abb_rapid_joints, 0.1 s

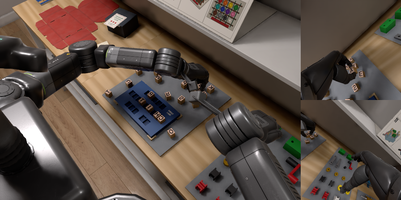R joints 131 59 -111 128 -103 74 -109, 434 -211 1032, 0 0 -100, 100 0 0, 96, tips 15 -12 123, 21 106 124, 4 106 125, -13 107 122, -28 104 102. L joints 71 28 -70 97 39 -80 56, 561 70 867, 0 0 -100, -99 13 0, 8, tips 15 -31 124, 15 -64 125, 6 -44 64, -10 -41 57, -21 -41 52. Torso joints 250. Base. Camera 115 -338 1612, 32 52 -79, 77 -63 -11
T_ROB_R: MoveAbsJ [131.5,58.6,-111.0,128.1,-103.3,73.6,-108.6], vmax, fine, tool0;
T_ROB_R: g_MoveTo 96.0;
T_ROB_R: Set_thumb [15.0,-12.0,123.1];
T_ROB_R: Set_index [21.1,105.6,124.2];
T_ROB_R: Set_middle [4.0,106.3,125.3];
T_ROB_R: Set_ring [-12.5,106.7,121.6];
T_ROB_R: Set_little [-28.1,104.4,102.2];
T_ROB_L: MoveAbsJ [71.0,27.7,-69.9,97.1,39.3,-79.6,56.2], vmax, fine, tool0;
T_ROB_L: g_MoveTo 7.6;
T_ROB_L: Set_thumb [15.4,-31.2,124.1];
T_ROB_L: Set_index [15.3,-63.9,125.0];
T_ROB_L: Set_middle [6.4,-43.7,64.2];
T_ROB_L: Set_ring [-10.1,-40.9,57.0];
T_ROB_L: Set_little [-21.5,-40.6,51.9];
Set_torso [249.8];
Set_base [0.0,0.0,0.0];

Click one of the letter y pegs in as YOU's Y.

T_ROB_R: MoveAbsJ [131.5,58.6,-111.0,128.0,-103.3,73.6,-108.6], vmax, fine, tool0;
T_ROB_L: MoveAbsJ [70.3,36.8,-68.9,101.8,54.0,-66.8,31.2], vmax, fine, tool0;
T_ROB_L: g_MoveTo 0.0;
T_ROB_L: Set_thumb [16.2,-38.7,122.2];
T_ROB_L: Set_index [16.3,-56.4,123.1];
T_ROB_L: Set_middle [6.4,-44.5,62.9];
T_ROB_L: Set_ring [-10.4,-41.0,56.7];
T_ROB_L: Set_little [-21.0,-40.4,52.1];
